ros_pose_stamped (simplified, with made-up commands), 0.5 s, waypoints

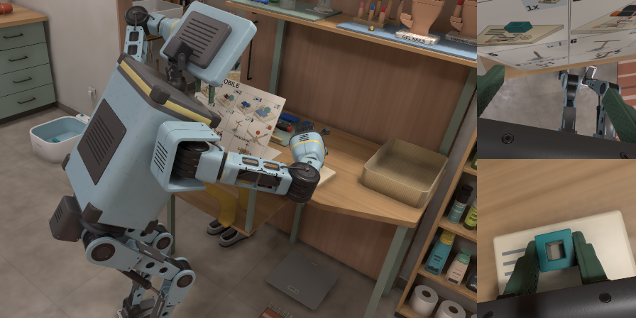R 680 -158 40, 55 16 -82, 29 -96 1, 36. L 380 261 205, 0 0 -100, 0 -100 0, 110. Base. Camera -370 -1165 900, 47 71 -53, 86 -51 8
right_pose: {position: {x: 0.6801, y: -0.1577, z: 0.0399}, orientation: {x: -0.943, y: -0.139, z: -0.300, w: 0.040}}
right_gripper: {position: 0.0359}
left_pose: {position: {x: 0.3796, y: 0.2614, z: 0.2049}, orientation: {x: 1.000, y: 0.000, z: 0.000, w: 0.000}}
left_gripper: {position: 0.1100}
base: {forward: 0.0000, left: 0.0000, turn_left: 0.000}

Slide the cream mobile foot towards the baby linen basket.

right_pose: {position: {x: 0.7003, y: -0.1902, z: 0.0405}, orientation: {x: -0.953, y: -0.024, z: -0.301, w: 0.002}}
right_gripper: {position: 0.0000}
left_pose: {position: {x: 0.3796, y: 0.2613, z: 0.2049}, orientation: {x: 1.000, y: 0.000, z: 0.000, w: 0.000}}
